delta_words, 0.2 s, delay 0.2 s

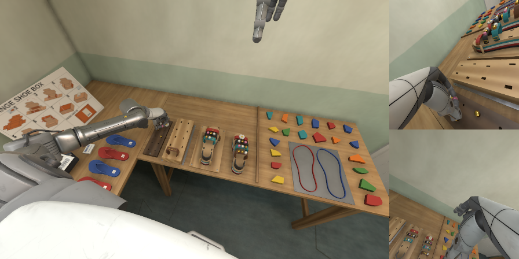R 140 140 398, 0 100 0, 41 0 91, 104, tips 9 -10 133, 25 112 135, 7 113 135, -11 113 131. L -177 714 585, 4 100 4, -75 6 -66, 0, tips 18 -38 122, 19 -61 123, 7 -47 75, -10 -44 66. Base. Head 24 52. Camera 763, 0 79 62, 100 0 0

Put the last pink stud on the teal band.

R right 0 tipaway 0 L right 44 up 67 near 18 ccw 1 close 1t500495499i500504499m500499495r500499496 B500500500
